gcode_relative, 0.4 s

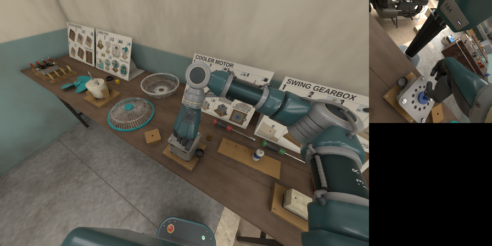R 381 49 169, 9 8 -99, -99 7 -8, 7, tips 18 31 106, 18 63 108, 6 43 74, -10 40 66, -22 39 59. Base. Camera 130 14 564, 63 13 -76, 20 -98 0

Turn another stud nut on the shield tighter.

G91 G1 X-9.1 Y4.5 Z-27.1 A-4.6 B-1.9 C34.8 S7.4
